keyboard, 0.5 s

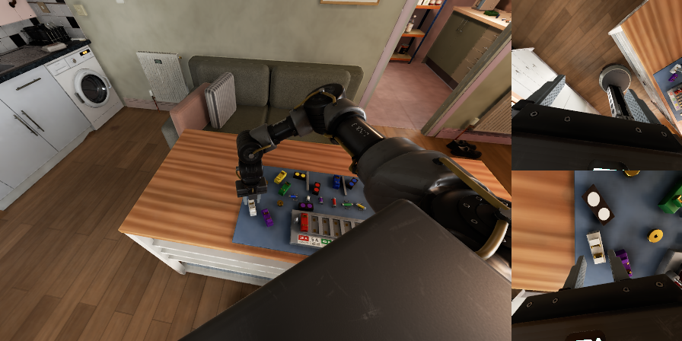R -16 666 402, 0 100 0, 98 0 17, 40. L -577 174 79, 0 100 0, 88 0 48, 110. Base. Head -29 50. Camera 742, 0 76 65, 100 0 0

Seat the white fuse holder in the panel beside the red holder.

R> f31
